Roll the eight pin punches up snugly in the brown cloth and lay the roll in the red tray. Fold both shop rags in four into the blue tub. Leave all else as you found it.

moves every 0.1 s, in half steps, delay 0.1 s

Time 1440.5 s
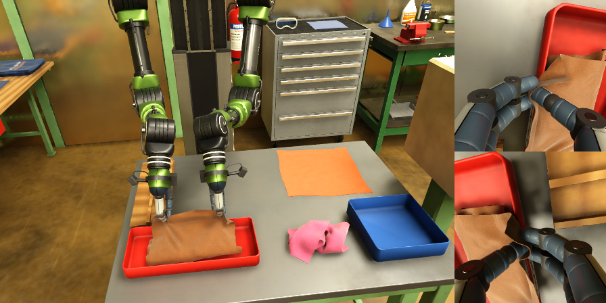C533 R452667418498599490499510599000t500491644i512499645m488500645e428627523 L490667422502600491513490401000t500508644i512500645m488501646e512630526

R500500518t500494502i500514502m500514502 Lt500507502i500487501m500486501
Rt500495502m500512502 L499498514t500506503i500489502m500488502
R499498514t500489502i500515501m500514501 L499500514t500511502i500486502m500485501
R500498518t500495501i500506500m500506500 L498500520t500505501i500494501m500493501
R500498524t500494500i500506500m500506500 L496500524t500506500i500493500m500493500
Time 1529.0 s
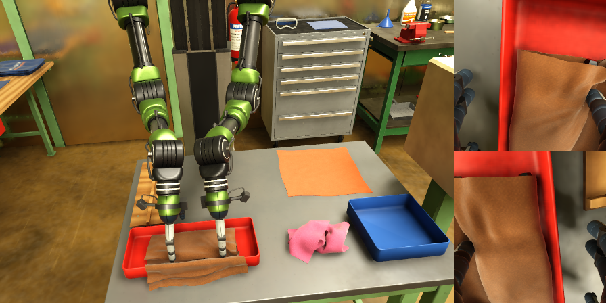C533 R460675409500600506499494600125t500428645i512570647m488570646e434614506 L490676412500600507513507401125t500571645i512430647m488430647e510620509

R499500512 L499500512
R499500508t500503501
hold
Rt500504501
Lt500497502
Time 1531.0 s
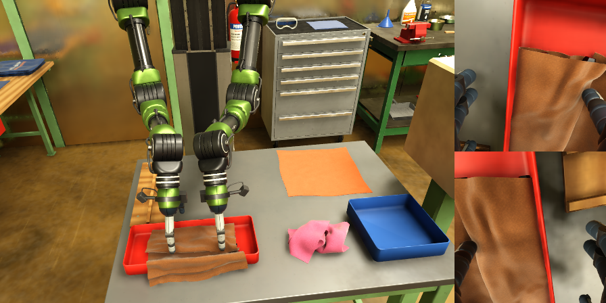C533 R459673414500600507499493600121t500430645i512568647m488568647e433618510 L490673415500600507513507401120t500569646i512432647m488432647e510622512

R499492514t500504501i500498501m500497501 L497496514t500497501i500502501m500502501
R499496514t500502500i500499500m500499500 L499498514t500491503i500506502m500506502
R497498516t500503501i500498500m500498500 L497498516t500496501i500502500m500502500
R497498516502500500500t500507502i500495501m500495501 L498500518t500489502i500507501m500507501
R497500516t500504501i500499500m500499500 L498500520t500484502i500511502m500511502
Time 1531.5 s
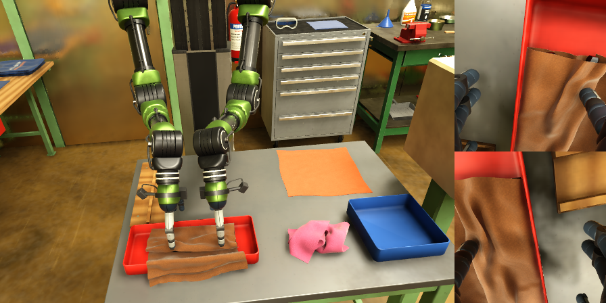C533 R459672416500600506499494600116t500432645i512566647m488565647e432619512 L490672417500600507513507401113t500566647i512436648m488436648e510623514

R497500516t500508501i500496501m500495501 L498502520t500477502i500516502m500516502
R497500516t500500499i500499500m500499500 L500502518t500489500i500508500m500508500
R497498516t500505501i500495501m500495501 L500502518502500502500t500515496i500491497m500491497
R497498516t500496499i500501499m500502499 L500502520t500522495i500487497m500487497
R497496516t500497499i500502499m500502499 L500502518t500518496i500493498m500493498
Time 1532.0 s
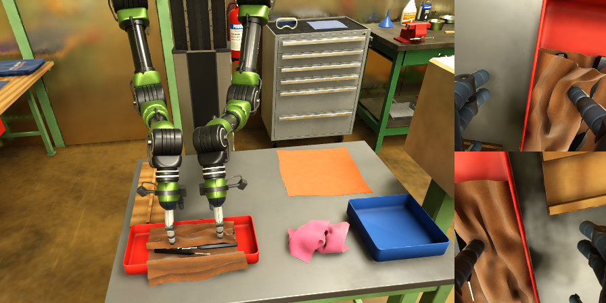C533 R459673419500600507499493600105t500439647i512561648m488561648e431621515 L489672420499600507513507401097t500558647i512443648m488443648e511625517

R497498514t500500499i500502499m500501499 L497500516t500511497i500496499m500497499
R499498512t500506501i500497501m500497501 L497498512t500499501i500499500
R499500510t500503500i500498500m500498500 L497498510t500494502i500499500m500499500
R499500508t500499500m500500499 L499498508t500493502
R499500506i500501499m500501499 Lt500495501
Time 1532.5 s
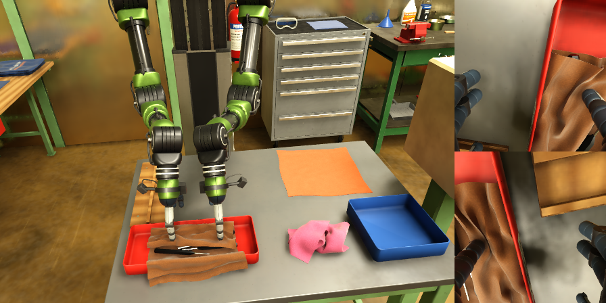C533 R458672421500600507499493600105t500439646i512561647m488560647e431623517 L489673423499600508513508401112t500567645i512438647m488438647e511626519

Rt500498500 Lt500496501
hold
Lt500497500
L500500504502500500500
hold
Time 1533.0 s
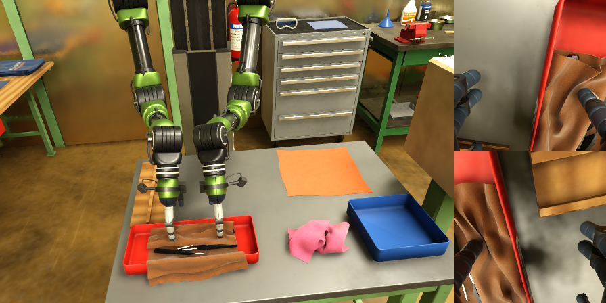C533 R458672422500600507499493600108t500436646i512562647m488561646e431623517 L489672423499600507513507401108t500562646i512438647m488438647e511626519

hold
Rt500500499
hold
Rt500501500i500499500m500498500 L500498502i500501500m500501500
R500492502m500499500 L500492502
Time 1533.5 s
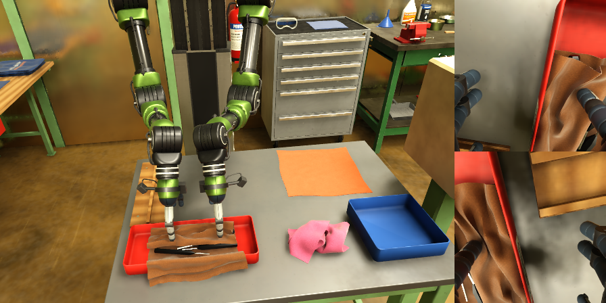C533 R458672422500600507499493600108t500436645i512562647m488561646e431623517 L489672423499600508513508401107t500562645i512438647m488438647e511626519

R500484502t500503501 L500486502t500498501i500499500m500499500
R500474502i500498500 L500474500t500495501i500502501m500503501
R500464502t500501500i500499500m500499500 L500464500t500499500i500503500m500503500
R500458502t500505501i500496501m500495501 L500458502t500493501i500506501m500506501
R500456502t500500499i500499500m500499500 L500456502t500501499i500502499m500502499
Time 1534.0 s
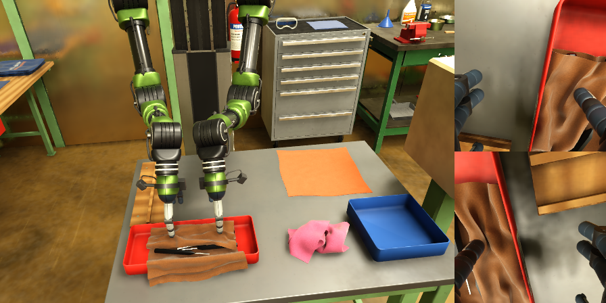C533 R458669422500600507499493600104t500439646i512560647m488560646e431623517 L489669423499600508513508401101t500559646i512440647m488441647e511626519

R500462502t500507501i500494501m500494501 L498462502t500496500i500502500m500502500
R500472502t500502500i500497500m500498500 L498472502t500490500i500506500m500507500
Rt500505500i500497500m500496500 L500482500t500498500i500501500m500502500
R498492500t500511500i500492500m500491500 Lt500492500i500507500m500508500
R498496498t500501500i500499500m500499500 L502496498t500503499i500502499m500501499
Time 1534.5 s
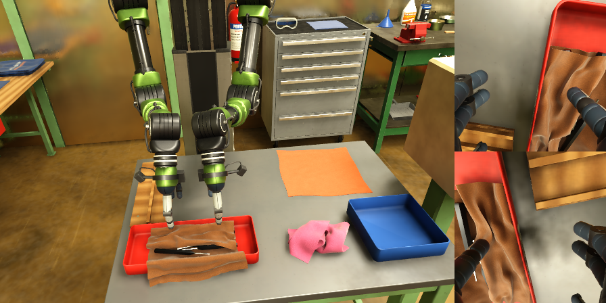C533 R458663422500600507499493600092t500446646i512555647m488554647e431622516 L489663423499600508513508401089t500551646i512445647m488446647e511625518

R497498494t500508500i500493500m500493500 L502498496t500495500i500503500m500503500
R499498492t500499499i500498499m500500499 L501498492t500488499i500509500m500509500
R499498488t500505500i500497500m500496500 L501498490t500498500i500504500m500504500
R497498486t500499500i500498500m500499500 L501498486498500500500t500499500i500504500m500504500
R497498484t500506500i500496500m500495500 L501498484t500503500i500502500
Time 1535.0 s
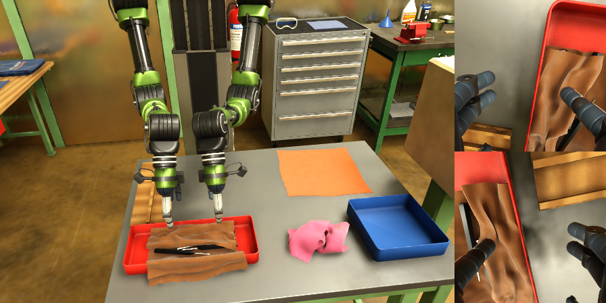C533 R458663420500600508499492600079t500452646i512549647m488548647e431621515 L489663422499600508513508401073t500544646i512453647m488454647e511624516

R497498484t500514499i500489500m500489500 L503498484
R496498482t500504500i500496500m500495500 L503498484t500498500i500504500m500503500
R496498482t500503500i500497500m500497500 L502498482t500496500i500502500
R496498480t500498500 L502498480t500489499i500507500m500508500
R496498480498500500500i500498500m500499500 L502498480t500499500i500501500m500501500
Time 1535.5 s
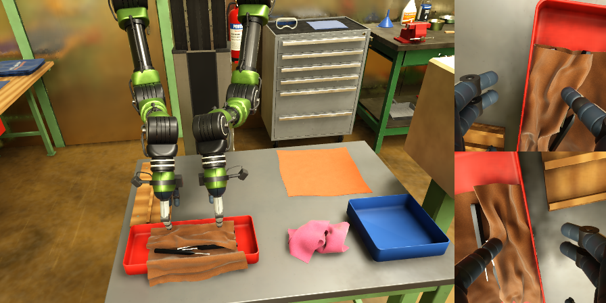C533 R457663416500600508499492600064t500460646i512542647m488541647e432619512 L489663418499600508513508401069t500543646i512457647m488457647e510623514

R496498478t500502500i500495500m500496500 L502498480t500492499i500508499m500507499
R496498478t500502500i500499500m500499500 L502498482t500499500i500504500m500503500
R496496478t500508499i500496499m500495499 L502498480498500498500t500494500i500504500m500505500
R496498480t500504500i500496500m500496500 L502498482t500486498i500510499m500510499
R496498482t500505500i500495500m500496500 L502498482t500497500i500505500m500505500
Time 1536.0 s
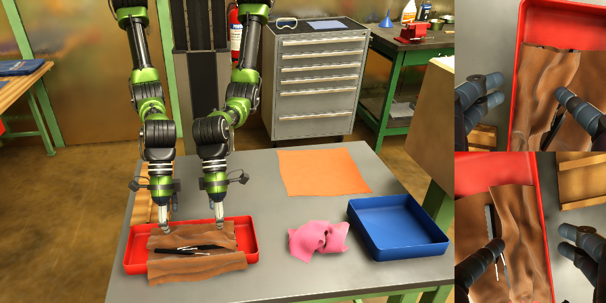C533 R457663411500600507499493600056t500464645i512538646m488537646e432616508 L490662413499600507513507401053t500534645i512464647m488464647e510620510

R496498482t500512498i500489499m500490499 L503498484t500495500i500505500m500505500
R497498484t500504500i500495500m500495500 L503498484t500502501
R497498486i500499500m500499500 L503498486t500496500i500503500m500503500
R499498486498500500500t500504500i500496500m500496500 L503498486t500499500i500504500m500503500
R499498488t500502500i500496500m500496500 L503498488t500496499m500503499
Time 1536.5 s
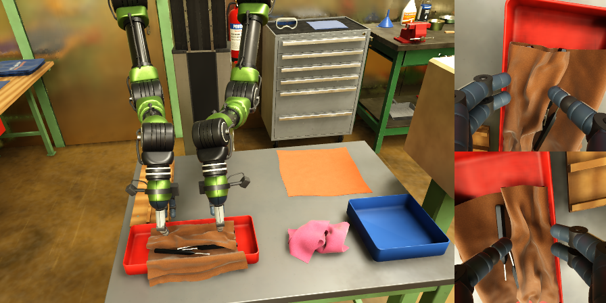C533 R456662408500600507499493600043t500471645i512531646m488531646e432613505 L490662410500600507513507401039t500528645i512471646m488471646e510618507

R497498492t500504500 L501498492498500500500t500489497i500508498m500509498
R497498494t500511497i500491498m500491498 L501498494t500499500i500501500m500501500
Rt500501500i500499500m500499500 Lt500493499i500507499m500506500
Rt500509498i500492499m500492499 Lt500503502i500498501m500498501
Rt500496502i500501501m500501501 Lt500495499i500504499m500504499
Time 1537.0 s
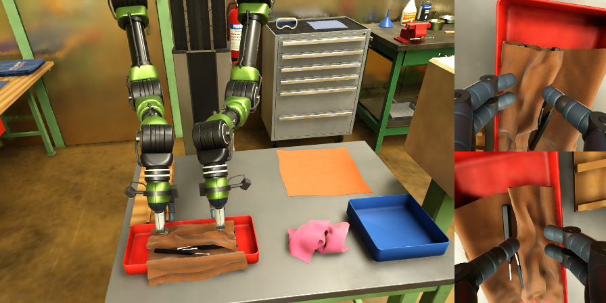C533 R456663406500600506499494600027t500479644i512523646m488523646e432612503 L491662408500600506513506401026t500520644i512478646m488478646e510617506

Ri500501501m500501501 Lt500504502i500498501m500499501
Lt500504501i500499501
hold
Ri500499500m500500501 Lm500499500
R498500502i500499500m500499500 L500500502t500502500i500499500m500499500
R498504500t500501500 L500504500t500501500
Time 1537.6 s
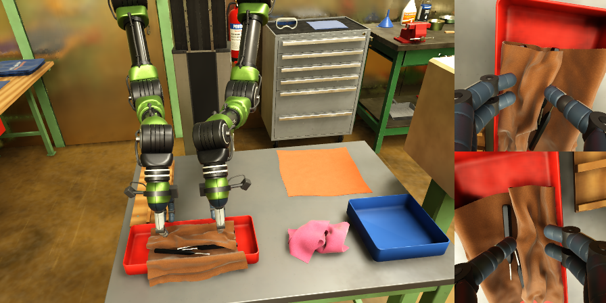C533 R456663406500600506499494600030t500476646i512523647m488524647e432612503 L491662408500600506513506401031t500524645i512476647m488477647e510617505

R496510500498500500500 L502510498498500500500t500502500i500498500m500498500
R492516499m500499500 L504516496t500501500i500499500m500499500
R490520497t500503499i500498499m500498499 L506522495t500502500i500498500m500497500
R488524497t500501500i500499500m500499500 L505526494498500500500t500501500i500499500m500499500
R490526497498500500500t500502500i500499500m500499500 L505528494t500502500i500497500m500497500
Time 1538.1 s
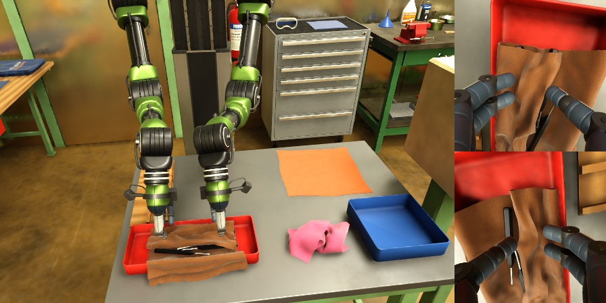C533 R455665405500600506499494600028t500477645i512522646m488522646e432612503 L491665407499600506513506401035t500527645i512475647m488475647e510617505

R492526499t500507498i500495499m500495499 L504526496498500500500t500502500m500498500
R496524500t500503500i500498500m500498500 L502524498
R498520502t500498501i500500501m500500501 L500520500
R498518502t500496501i500502501m500502501 L500518502
R500516502 L500516502
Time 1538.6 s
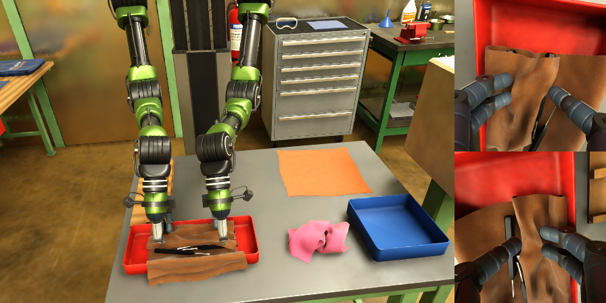C533 R454670404500600505499495600021t500481645i512520646m488520646e431612503 L492670405499600505513505401040t500529645i512472647m488472647e510616505

R500514502 L500514502
R500510502i500499500m500499500 L500512502t500499500i500501500m500501500
R500506502 Lt500497499i500503499m500502499
Rt500501500 Lt500491498i500507499m500507499
R498500504t500503499i500498499m500498499 L500500504t500484495i500513497m500512497
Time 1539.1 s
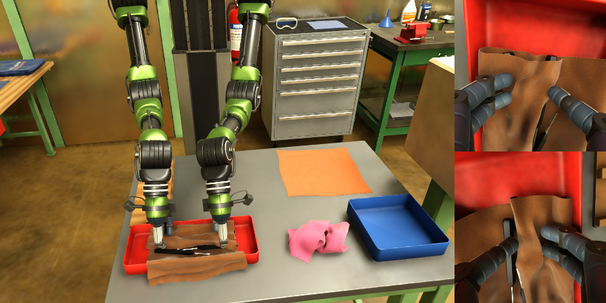C533 R454673404500600505499495600024t500478645i512520647m488520647e431612503 L492673405499600505513505401038t500528645i512473647m488473646e510616505

R498500504502500500500t500506498i500495498m500495498 L501500506t500478492i500518495m500518495
Rt500510497i500492498m500492498 L499500508t500482493i500516495m500516495
R498498504t500513495i500490497m500490497 L499498508t500492498i500508498m500509498
R499498506t500499501i500500501m500500501 L499498508t500501503i500501501m500502501
R499498506502500500500t500502500i500498500m500498500 L499496508502500500500t500505505i500498503m500498503
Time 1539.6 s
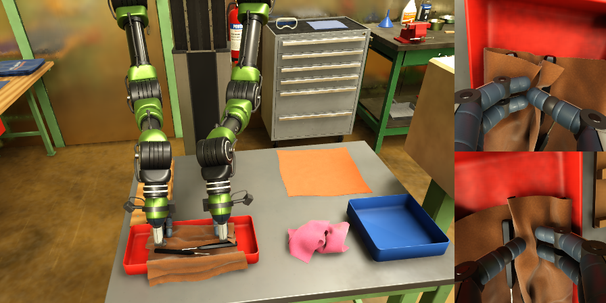C533 R453673404500600506499494600006t500489642i512512644m488512645e431612503 L492674406499600505513505401000t500504637i512492641m488492641e510617506

R499498506t500499501 L499496508t500506504i500497503m500496503
R501498506t500499501i500501500m500501500 L499496508t500507503i500496502m500495502
Rt500495503i500504502m500504502 L499498508t500508503i500494502m500493502
R501498506502500500500 Lt500506503m500496502
Rm500502501 L501498506t500503502
